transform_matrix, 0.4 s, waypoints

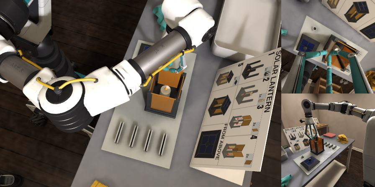R 553 33 189, 1 -1 -100, 12 -99 2, 8, tips 0 -11 198, 8 8 200, -6 8 199. Camera 644 -431 1027, -15 36 -92, 91 40 1
matrix: 0.993 0.121 0.011 0.553 0.121 -0.993 -0.014 0.033 0.009 0.016 -1.000 0.189; gripper: 0.008; thumb: 0.000 -0.011 0.198; index: 0.008 0.008 0.200; middle: -0.006 0.008 0.199

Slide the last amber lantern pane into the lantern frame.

matrix: 0.992 -0.123 0.002 0.475 -0.123 -0.992 -0.004 0.113 0.002 0.004 -1.000 0.202; gripper: 0.053; thumb: 0.000 -0.034 0.199; index: 0.031 0.017 0.199; middle: -0.031 0.017 0.200
